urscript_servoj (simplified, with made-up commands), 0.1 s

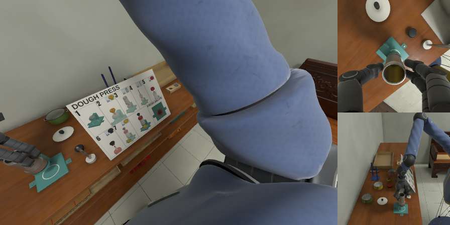R joints 135 -13 -113 103 -45 35 -25, 530 323 952, 0 0 -100, -55 -83 -1, 52, tips 0 -38 176, 15 36 178, -15 37 178. Torso joints 538. Base. Camera 124 -42 1354, 58 -36 -73, -52 -85 0
servoj([2.3624, -0.2327, -1.9797, 1.7918, -0.7925, 0.6120, -0.4407])
rq_move(168)
set_thumb([0.000, -0.038, 0.176])
set_index([0.015, 0.036, 0.178])
set_middle([-0.015, 0.037, 0.178])
set_torso([0.538])
set_base([0.000, 0.000, 0.0000])

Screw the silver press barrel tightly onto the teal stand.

servoj([2.4059, -0.2492, -2.0215, 1.7986, -0.7090, 0.6342, -0.8289])
rq_move(167)
set_middle([-0.015, 0.036, 0.178])
